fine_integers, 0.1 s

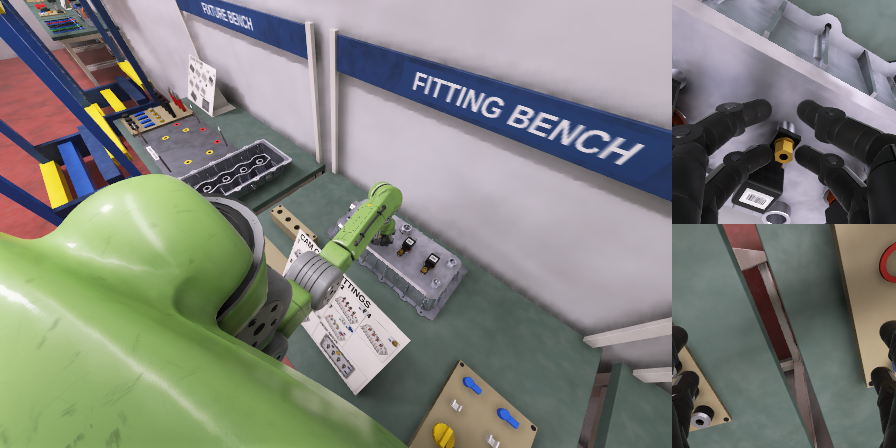R 147 -494 167, 0 0 -100, 42 91 0, 126, tips 18 -74 147, 18 74 147, -18 74 147, -18 -74 147. L 557 204 98, 14 -1 -99, -32 94 -5, 16, tips 19 16 147, 18 -16 147, -18 -16 147, -18 16 146. Base. Head 38 53. Camera 90 45 806, 47 37 -80, 61 -79 0
14713,-49391,16731,6828,30656,-53,12610,1842,-7384,14667,1842,7367,14672,-1842,7367,14672,-1842,-7366,14673,55663,20393,9774,-5006,29608,-475,1619,1850,1595,14691,1842,-1624,14675,-1842,-1611,14685,-1842,1638,14648,0,0,0,6616,9248

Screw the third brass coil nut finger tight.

14699,-49385,16741,6826,30650,-57,12610,1842,-7381,14669,1842,7362,14675,-1842,7362,14675,-1842,-7362,14675,56172,19661,9909,-12401,27536,-986,1602,1850,1602,14690,1842,-1617,14707,-1842,-1601,14689,-1842,1626,14652,2,0,-2,6593,9244
